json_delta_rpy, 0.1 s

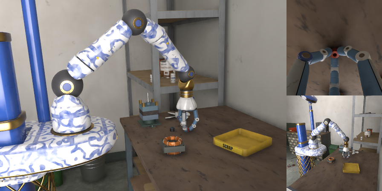R 556 70 17, 0 0 -100, 35 -93 0, 13, tips 0 -14 146, 14 7 146, -12 8 146. Base. Camera 118 -959 420, 22 95 -21, 97 -24 -5

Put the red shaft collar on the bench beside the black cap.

{"arm": {"rotation": {"roll": 0.0, "pitch": 0.0, "yaw": 0.5}, "grip": 0.00, "thumb": {"thumb_x": 0.0, "thumb_y": -8.0, "thumb_z": 3.0}, "index": {"index_x": 11.0, "index_y": 5.0, "index_z": 6.0}, "middle": {"middle_x": -9.0, "middle_y": 5.0, "middle_z": 5.0}}}
